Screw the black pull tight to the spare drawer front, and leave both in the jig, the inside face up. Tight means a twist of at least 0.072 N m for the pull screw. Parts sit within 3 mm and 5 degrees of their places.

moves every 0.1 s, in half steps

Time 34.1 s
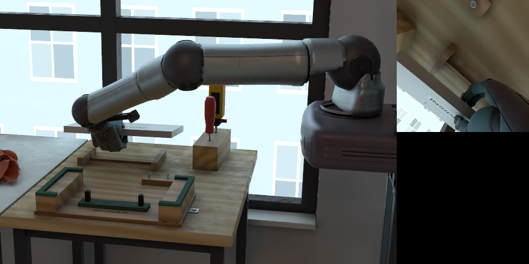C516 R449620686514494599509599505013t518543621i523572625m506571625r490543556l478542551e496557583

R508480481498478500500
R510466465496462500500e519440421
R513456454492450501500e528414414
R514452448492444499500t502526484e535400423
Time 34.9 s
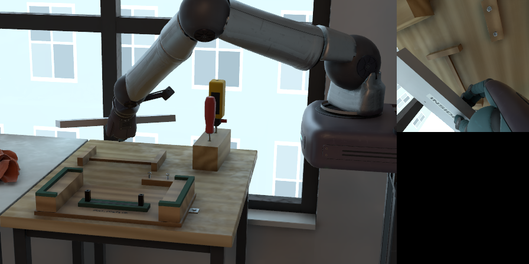C516 R450609672461503592508600500013t518544621i523573625m506571625r490543556l478542551e506527565

R511468458494438497500e539396528
R511472458493436495500t502527483i499489499e538398548
R511472456493432495500e542396566
R511466460498432498500e543402578
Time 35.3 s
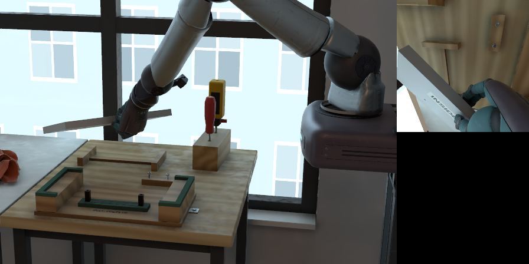C516 R451605664431509572512599499013t518544621i523574625m506572625r490543556l478542551e513509572

R510476465498436498500e538426580
R510482465498438498500i499486498m500483494e533440579
R510484467498438498500e529454577
R510488467498438498500e522466572
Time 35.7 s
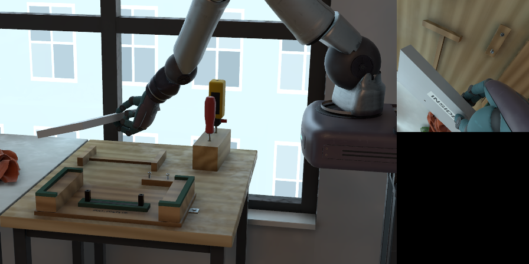C516 R451602656410512541514599501013t519545620i523574626m506572625r490543556l478542551e519497586

R508490467500436500500e516478567
R508494467500438500500e509490559
R508498467500438502500e500502554
R510502467500438504500e494512549
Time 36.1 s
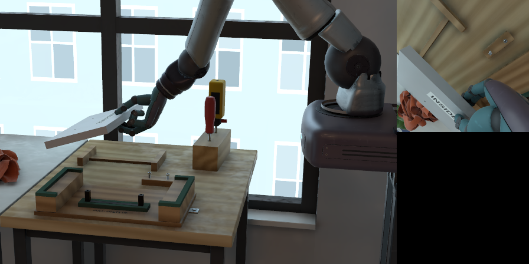C516 R452601649401513505514599506013t519545620i523574626m506572625r490543556l478542551e522494597

R510506467500438504500
R510508467499438506500
R510508465499438506500
R510514463497438506500
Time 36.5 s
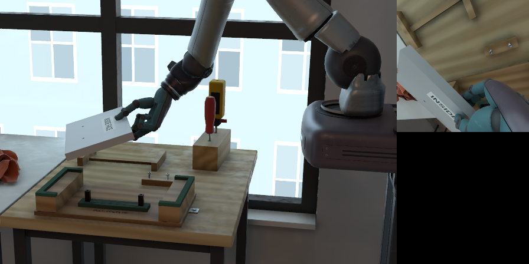C516 R454603641406511468509599510013t519545620i523574626m506572625r490543556l478542551e520497604

R510516461497438508500
R508520461495438509500
R508522461493438509500
R506526465491438509500
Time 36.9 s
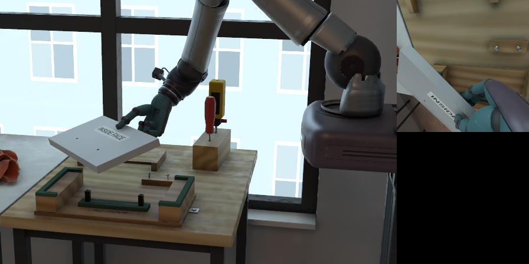C516 R455606633424507436501600510013t519545620i523574626m506572625r490543556l478542551e515504611

R505528471491438507500
R502534484491440507500
R499538494489440505500t500526483
R498540504487442506500
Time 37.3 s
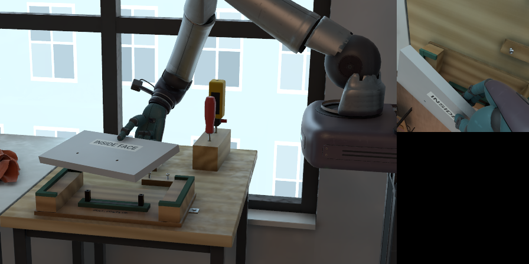C516 R457612628452501412496600504013t519545620i523574626m506572625r490543556l478542551e509516618

R499540508486442504500
R499536508488450503500
R498530504488458503500
R500518502490472503500
